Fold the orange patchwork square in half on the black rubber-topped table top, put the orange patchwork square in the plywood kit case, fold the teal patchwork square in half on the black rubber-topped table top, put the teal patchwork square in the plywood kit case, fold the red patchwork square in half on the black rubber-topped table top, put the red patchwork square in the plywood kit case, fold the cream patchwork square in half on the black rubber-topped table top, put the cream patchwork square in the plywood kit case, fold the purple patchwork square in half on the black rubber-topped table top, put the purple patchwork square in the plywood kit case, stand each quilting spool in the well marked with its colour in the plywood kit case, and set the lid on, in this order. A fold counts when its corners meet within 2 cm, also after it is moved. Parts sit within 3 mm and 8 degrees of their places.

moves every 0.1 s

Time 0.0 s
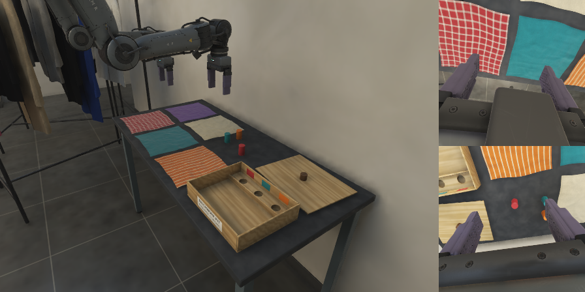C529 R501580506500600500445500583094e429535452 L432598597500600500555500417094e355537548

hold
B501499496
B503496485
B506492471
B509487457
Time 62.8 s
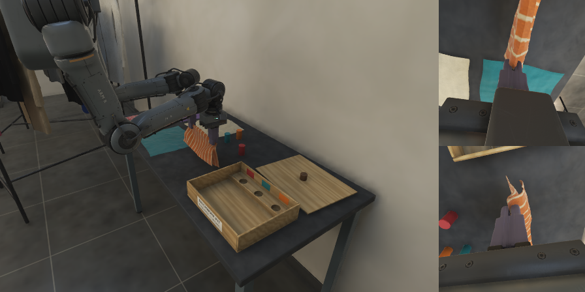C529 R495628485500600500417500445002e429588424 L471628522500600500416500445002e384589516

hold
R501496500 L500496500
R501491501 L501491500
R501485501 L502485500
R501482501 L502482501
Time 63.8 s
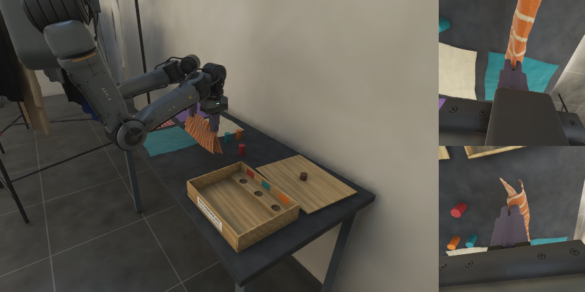C529 R496613486500600500417500445002e433587427 L472613523500600500416500445002e387588518

R500496501
L499500500
hold
hold
L500500500 B500500496
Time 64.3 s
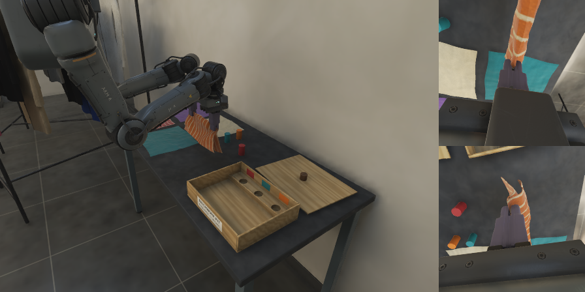C529 R496613486500600500417500445002e433587428 L472613523500600500416500445002e387589520

B501500485
B502500470
B503499456
B504499445
B505499436
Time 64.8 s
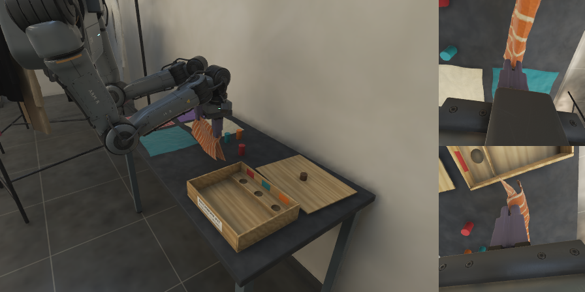C529 R500613468500600500409500458002e429587422 L481613509500600500409500459002e395589519

B505499431
B505499429
B505499430
B505499435
B504499444
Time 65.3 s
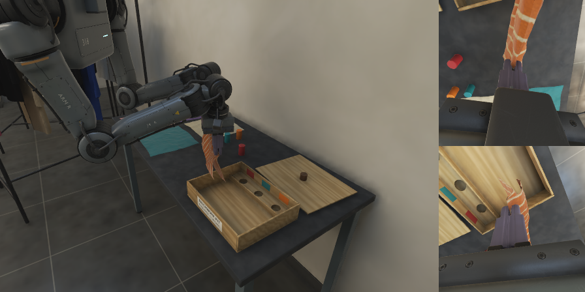C529 R500613438500600500401500483002e419587411 L492613482500600500401500483002e412588514

B503499455
B502499467
B501500482
hold
hold
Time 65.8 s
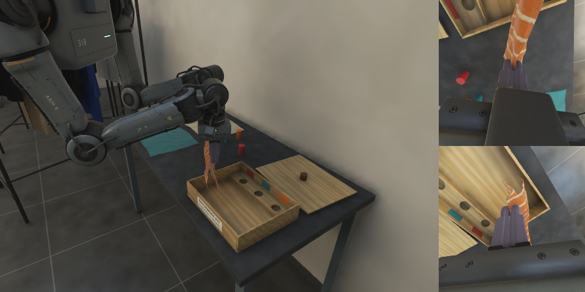C529 R498613429500600500400500491002e414587408 L494613473500600500400500492002e418589511

hold
hold
R500500499
hold
hold
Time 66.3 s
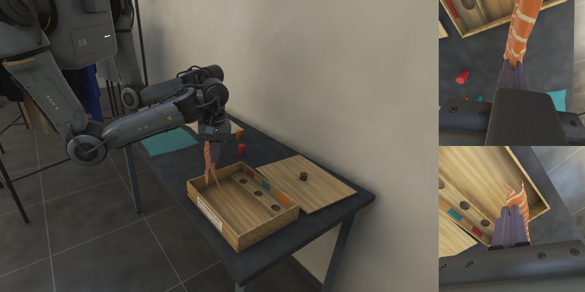C529 R498613429500600500400500491002e414587408 L494613473500600500400500492002e418589511

hold
hold
hold
hold
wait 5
B500500498
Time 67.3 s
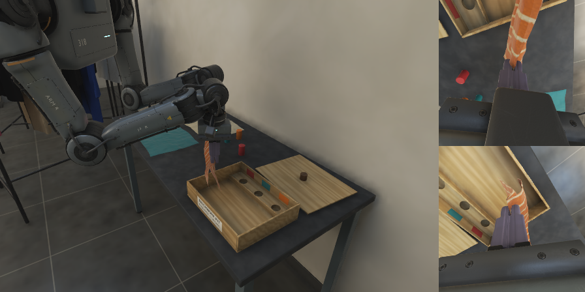C529 R498613429500600500400500491002e414587408 L494613473500600500400500492002e418589511

B500500488
B500500472
B500500461
B500500463
B500500478
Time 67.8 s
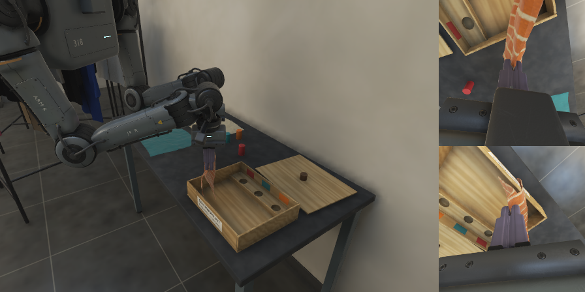C529 R493613417500600500400500501002e408587405 L494613462500600500400500502002e422588508

hold
hold
hold
hold
hold
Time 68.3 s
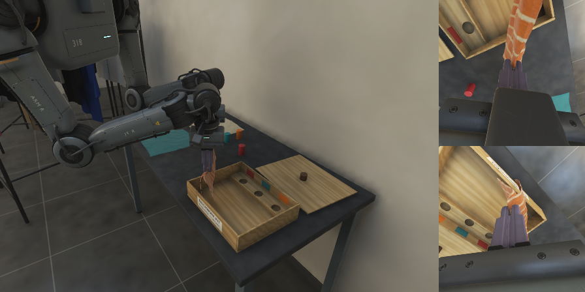C529 R493613417500600500400500502002e408587405 L494613461500600500400500503002e423589507

hold
hold
hold
hold
hold
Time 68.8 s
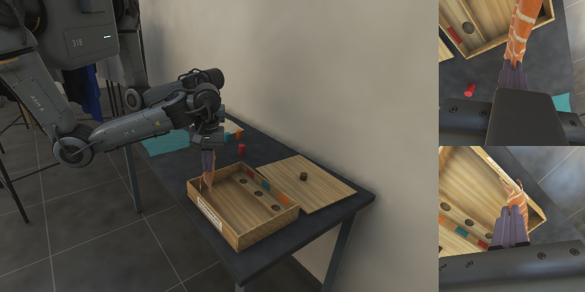C529 R493613417500600500400500502002e408587405 L494613461500600500400500503002e423589507

hold
hold
hold
hold
hold
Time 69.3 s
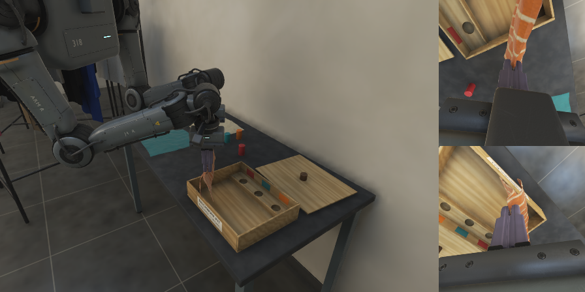C529 R493613417500600500400500502002e408587405 L494613461500600500400500503002e423589507

hold
hold
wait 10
L500500499e503500503
L501501498e507501509
L501502498e510501513
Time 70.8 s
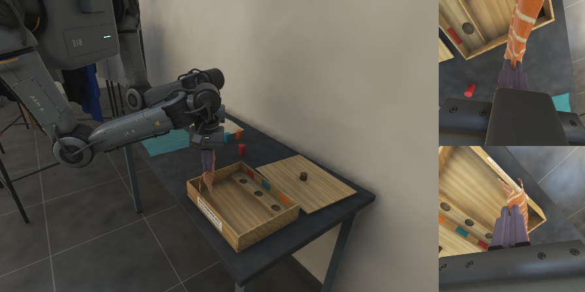C529 R493613417500600500400500502002e408587405 L494613460500600500400500503002e424589509

L500503498e512500515
L499504499e512499516
L499504500e510499513
Le506499508
L500501500
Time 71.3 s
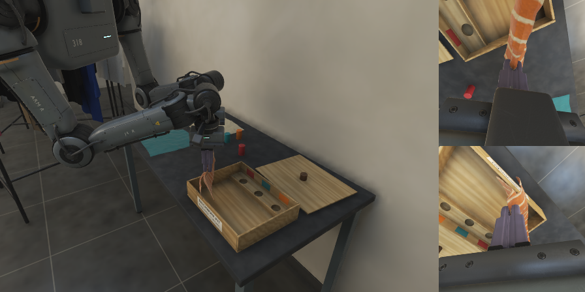C529 R493613417500600500400500502002e408587405 L494615460500600500400500503002e429588516

hold
hold
hold
hold
hold
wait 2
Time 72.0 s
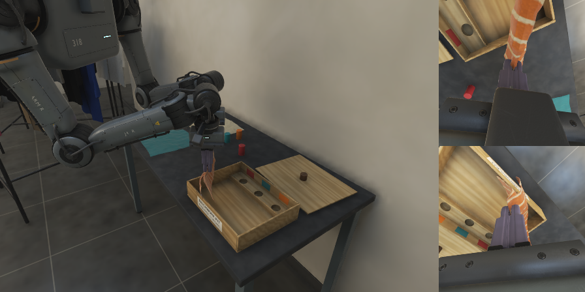C529 R493613417500600500400500502002e408587405 L494615460500600500400500503002e429588516

R500498500 L500498500
R500492500e500493500 L500492500e501492500
R500483500e500484500 L500484500e501483500
R501477500e501479500 L501478500e501479500
R500476500e501479500 L500475500e501479499
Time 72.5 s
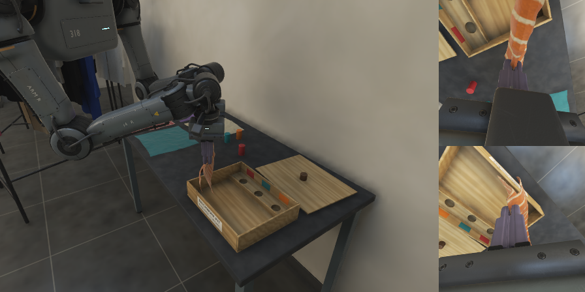C529 R493605417500600500400500502002e408581405 L494607460500600500400500503002e430583516

R500477500e501479500 L500476500e501479499
R500481500e500479500 L500481500e500479500
R500488500e498482500 L500489500e498482501
hold
L499500500
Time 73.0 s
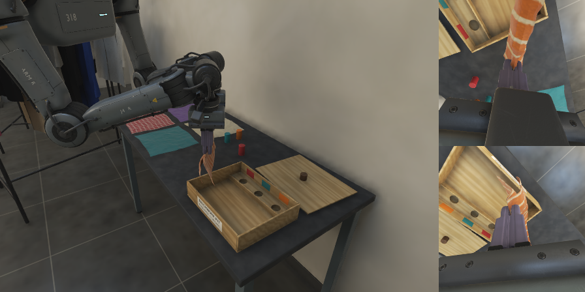C529 R493598417500600500400500502002e408571405 L494600460500600500400500503002e429573516

hold
hold
hold
hold
Le505499504
Le511498509
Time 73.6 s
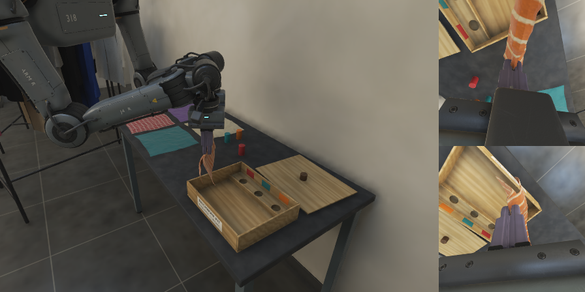C529 R493598417500600500400500502002e408572405 L494600460500600500400500503002e430573517

Le513498510
Le513497509
R502501499500499500500 L500501499500499500500
R505504497500496500500 L500503496500496500500
R508506494500494500500 L499505494500494500500
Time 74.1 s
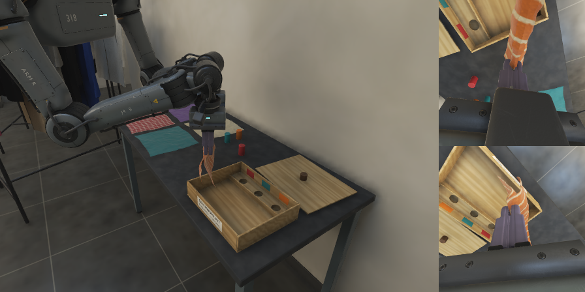C529 R494599416500600500400500499002e408571405 L494601459500600500400500500002e435572520

R510507492500493500500 L499506493500493500500
R512508492500492500500 L499508492500492500500
R513509491500491500500 L499508490500491500500
R513510491500491499500 L499509490500490500500
R515510491500490499500 L499509489500490500500
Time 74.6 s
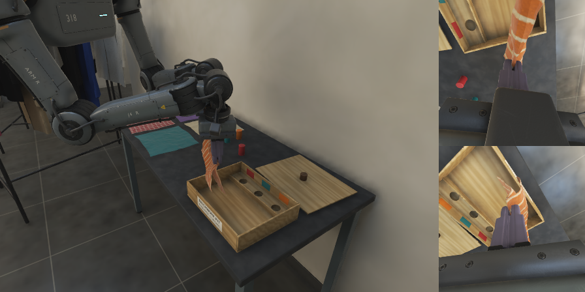C529 R500603411500600500401500484002e413570406 L493605455500600500401500484002e436572518

R515511492500489500500 L499509488500490500500
R515511492500489500500 L499509488500489500500
R515511491500490500500 L499510487500489500500
R514511491500490500500 L499510487500489500500
R514510493500490499500 L499509487499490500500
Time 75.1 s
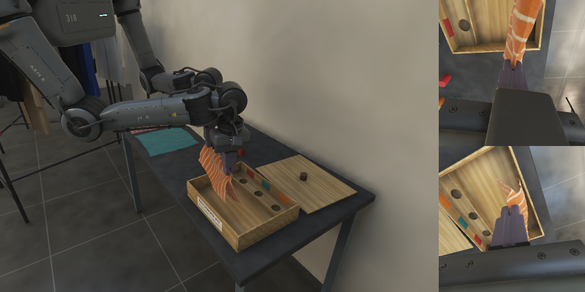C529 R509610407499600500407500464002e419567405 L493610448500600500407500464002e437571513

R514510493500490499500 L499508488499490500500
R512510494500490500500 L499508489500490500500
R512508494500491500500 L500508489500491500500
R510507495500493499500 L500507490500493500500
R508506496500494499500 L499506491500494500500
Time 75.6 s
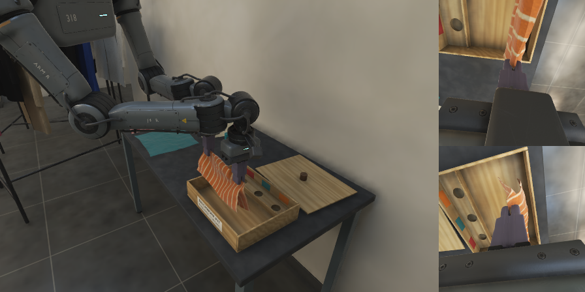C529 R516615404500600500414500449002e425564403 L493615441500600500414500448002e436571507

R505505498500495500500 L499504494500495500500
R503502499
hold
L500500500
hold
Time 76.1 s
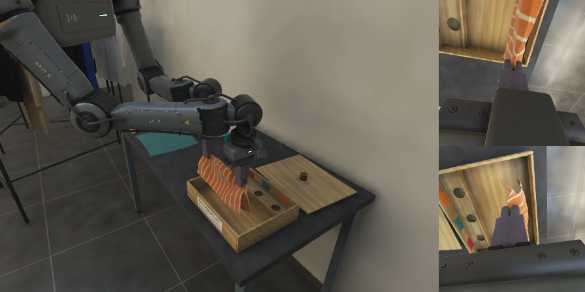C529 R517616403500600500417500445002e427563403 L493616440500600500417500445002e436570506

hold
hold
hold
hold
hold
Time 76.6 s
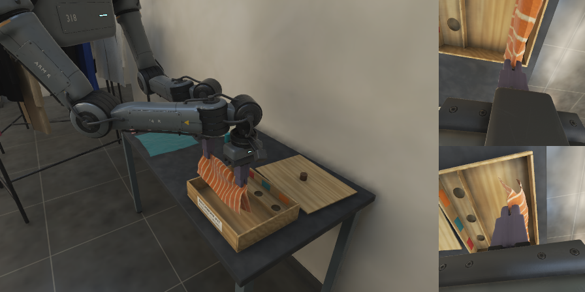C529 R517616403500600500417500445002e427563403 L493616440500600500417500445002e436570506

Le505499500
hold
hold
R501500501498500503500 L501499500499500503500e504497495
R502500501496500506500 L501500501497500506500e500497491
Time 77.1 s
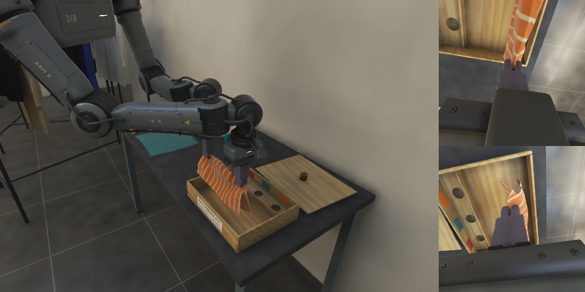C529 R517616403498600499416498445002e428563402 L492616440498600499417498445002e438570505

R504499500494500508500 L503500501495500507500
R502499501494499509500 L502500501494500508500
R501500502495499508500 L502500502495500508500
R502500501496500506500 L502500502496500507500
R501499500497500504500 L501500500497500504500
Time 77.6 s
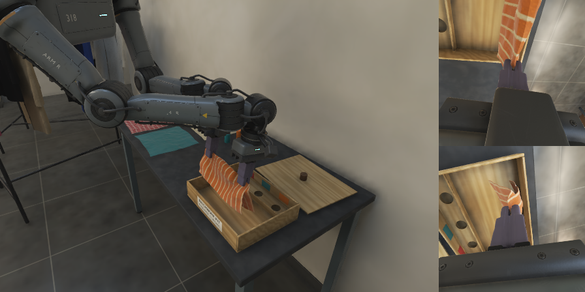C529 R518616404484598489418481446002e437555401 L494616441484598490418481446002e436569499

hold
L499500500
hold
R500501501
R500505500e500506500 L500505500e502505500
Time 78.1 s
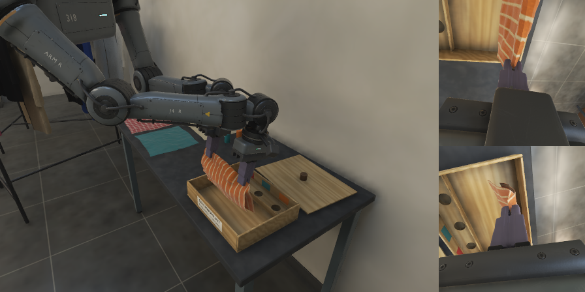C529 R518616404483598488419479446002e438555401 L494616441483598489418479446002e435569499

R500513500e500514500 L500513500e502513500
R500520500e500519500 L499520500e500519499
R500524500e501520500 L500524500e498520498
R500524500e501520500 L500524500e498520498
R500521500e500520500 L500521500e499520499
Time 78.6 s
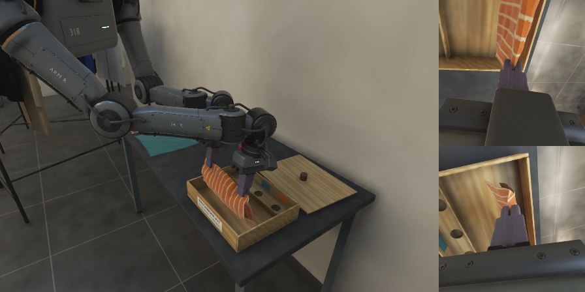C529 R518627404483598488419479446002e438564401 L494627441483598489418479446002e435578498

R500516500e500520500 L500517500e501520501
R500509500e500517500 L500509500e503516502
hold
hold
hold
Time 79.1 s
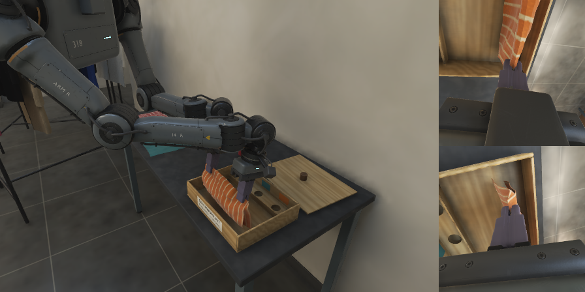C529 R518631404483598488419479446002e438570401 L494631441483598488418480446002e436584499

hold
hold
hold
hold
hold
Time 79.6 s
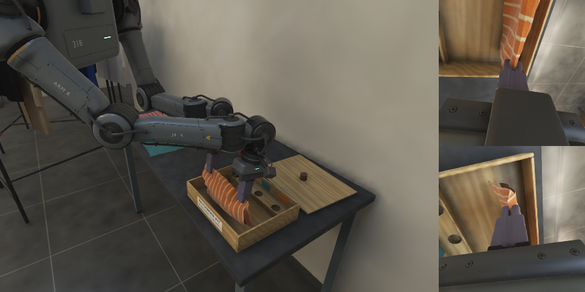C529 R518631404483598488419479446002e438570401 L494631441483598489418479446002e436584499

hold
hold
hold
hold
hold
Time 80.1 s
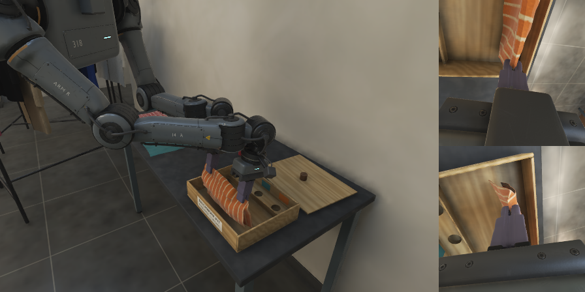C529 R518631404483598488419479446002e438570401 L494631441483598489418479446002e436584499

hold
R500501500
R500505500502500498500 L501503501502499498500
R501510501503501495500 L502506502503499496500
R500513501504501494500 L502508502503500495500
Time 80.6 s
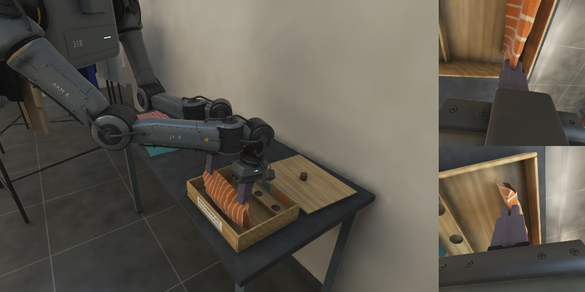C529 R518634404486599491418483446002e436572401 L494632441486599491418483445002e436585500

R501512501504500494500 L502508502504500495500
R504509502503500495500 L503508502504500495500
R508505505503500496500 L504507502503500495500
R510503506503500496500 L505507503502500496500
R510503506502500496500 L504507503502500497500
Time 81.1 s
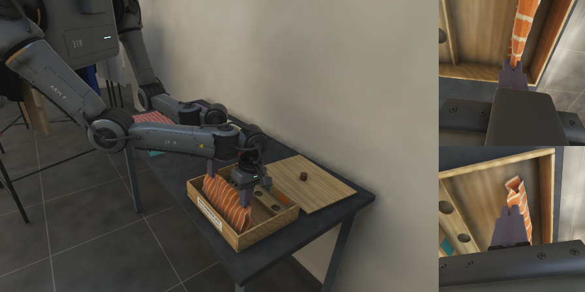C529 R521638406495600497416494445002e434573402 L496637442495600497417494445002e436585502

R509503506502500496500 L503507503502500496500
R509503506502500496500 L503506502502500496500
R505502504 L503504502
L501501500501500499500
hold
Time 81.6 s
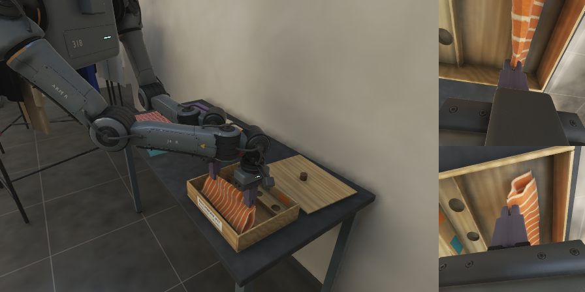C529 R525639408500600500416500445002e435573403 L497639443500600500417500445002e436585502

R500500500 L500500500
hold
hold
hold
R498498499 L498495498
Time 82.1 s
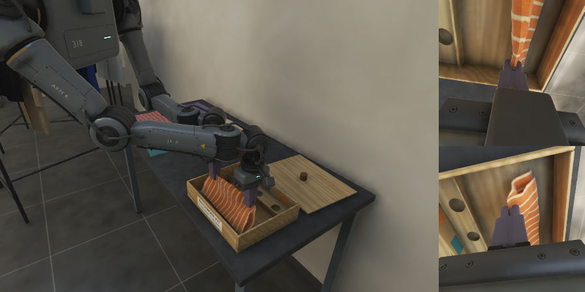C529 R525639408500600500416500445002e435573403 L497639443500600500417500445002e436585503

R496496497 L496489497
R495495496 L495487497
R495495497 L496487497
R495496497 L496489497
R495496497 L496491497
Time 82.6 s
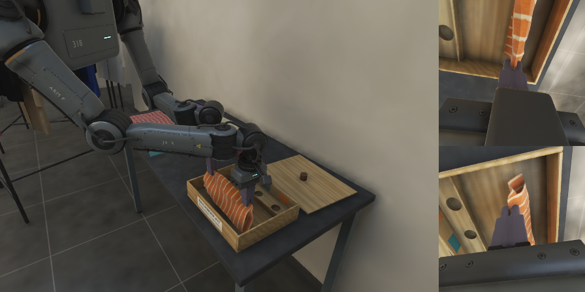C529 R522637407500600500416500445002e432575402 L495633441500600500417500445002e439585505

R495496497 L496492497
R496497497 L497492498
R499499499 L501497501
R503501501 L504503503
R504502503 L505505503
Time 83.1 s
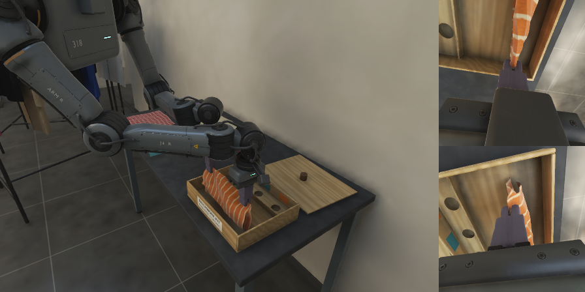C529 R521635406500600500416500445002e431576402 L495631441500600500417500445002e440585506

R504502503 L506505504
R505503503 L507504505
R505503504 L508503505
R506502504 L509502505
R506503504 L509502506
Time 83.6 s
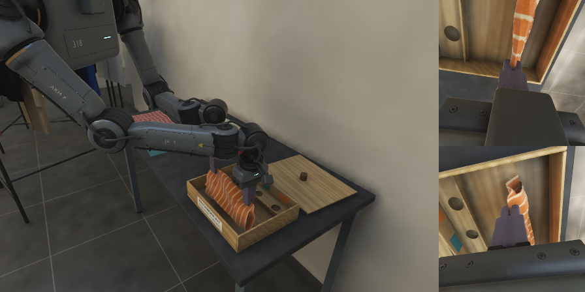C529 R524637408500600500416500445002e434573403 L499633444500600500417500445002e440585505

R506503504 L509502506
R505502503 L507502505
R503502502 L505501503
hold
hold
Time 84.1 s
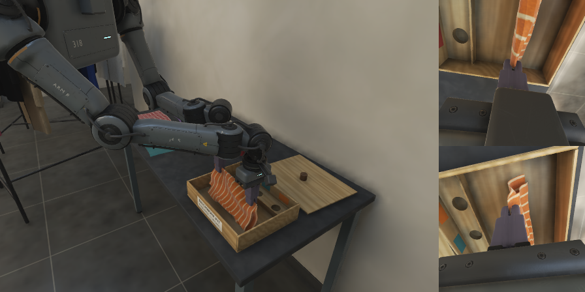C529 R526638409500600500416500445002e437572403 L502634446500600500417500445002e440584505

hold
hold
hold
R501502500 L498504499
R502504501 L497508498
R502504501 L497509498
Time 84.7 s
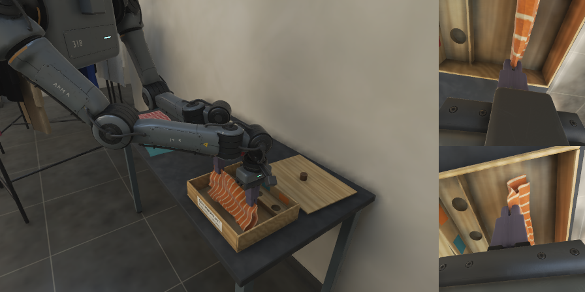C529 R526639409500600500416500445002e437571403 L501635445500600500417500445002e439585504

R502504501 L497509499
R502504501 L497509499
R502505502 L498509499
R503506502 L501509501e499498493
R505506503 L505509503e500498492
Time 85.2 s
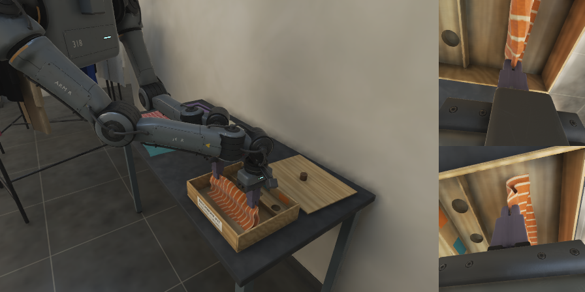C529 R527642410500600500416500445002e439569403 L500640445500600500417500445002e437585501

R506506504 L508508504e499499495
R506506505 L508509505
R506506504 L506509505
R505506503 L506508504
R504504502 L504505502
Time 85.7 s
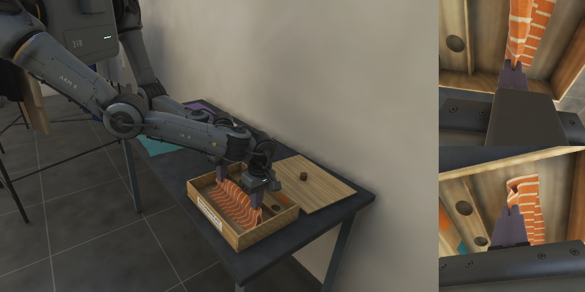C529 R531645412500600500416500445002e445564404 L504645448500600500417500445002e436584499

hold
hold
hold
R500502500e499504501 L500502500
R500508500e499510501 L500508500e500508500
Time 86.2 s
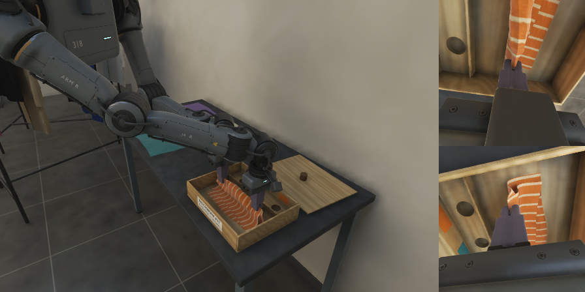C529 R531646412500600500416500445002e445564405 L505647448500600500417500445002e436585499

R499515500e499516501 L500514501e500514500
R499517500e499517500 L499516500e500517500
R500512500e500513500 L500512500e501513500
Re500506500 L501505500e501506500
hold
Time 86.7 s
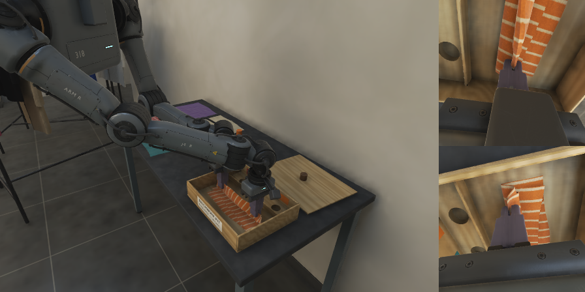C529 R531652412500600500416500445002e445571405 L505652448500600500417500445002e436591499

L500500500
hold
hold
hold
R499493499501499500500 L498491497
R497486497 L496481495
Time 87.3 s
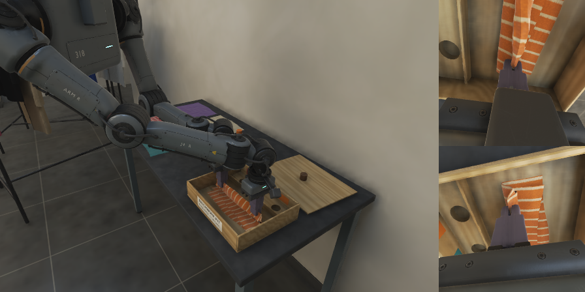C529 R531650412500600500417500445002e444571405 L504650447500600500417500445002e437591499

R495485496 L496478494
R495486496 L495479494
R495488496 L493483494
R494490496 L493487495
R493492496 L492489495
